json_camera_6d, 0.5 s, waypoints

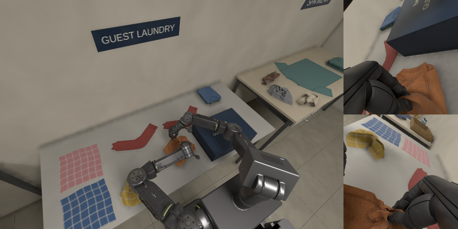R 11 171 1129, -3 73 68, -97 14 -20, 0, tips 16 32 106, 18 45 106, 6 39 106, -10 38 102, -23 40 92. L 97 248 1070, -12 62 77, -25 73 -63, 1, tips 14 -29 105, 18 -42 106, 3 -43 105, -11 -39 102, -24 -40 92. Base. Camera 1116, 5 -64 -77
{"right": {"position": [0.011, 0.171, 1.129], "rotation": [0.246, 0.666, -0.704, -0.969, 0.144, -0.203], "gripper": 0.000, "thumb": [0.016, 0.032, 0.106], "index": [0.018, 0.045, 0.106], "middle": [0.006, 0.039, 0.106], "ring": [-0.010, 0.038, 0.102], "little": [-0.023, 0.040, 0.092]}, "left": {"position": [0.097, 0.248, 1.070], "rotation": [0.962, 0.264, -0.068, -0.246, 0.735, -0.632], "gripper": 0.001, "thumb": [0.014, -0.029, 0.105], "index": [0.018, -0.042, 0.106], "middle": [0.003, -0.043, 0.105], "ring": [-0.011, -0.039, 0.102], "little": [-0.024, -0.040, 0.092]}, "base": [0.000, 0.000, 0.000]}

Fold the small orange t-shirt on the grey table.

{"right": {"position": [0.055, 0.162, 1.193], "rotation": [0.323, 0.669, -0.670, -0.944, 0.179, -0.277], "gripper": 0.000, "thumb": [0.016, 0.059, 0.093], "index": [0.016, 0.026, 0.098], "middle": [0.004, 0.032, 0.101], "ring": [-0.010, 0.039, 0.102], "little": [-0.023, 0.039, 0.092]}, "left": {"position": [0.136, 0.243, 1.129], "rotation": [0.934, 0.336, -0.121, -0.329, 0.677, -0.658], "gripper": 0.000, "thumb": [0.020, -0.075, 0.073], "index": [0.014, -0.015, 0.089], "middle": [0.004, -0.030, 0.098], "ring": [-0.011, -0.039, 0.102], "little": [-0.023, -0.039, 0.092]}, "base": [0.000, 0.000, -0.001]}
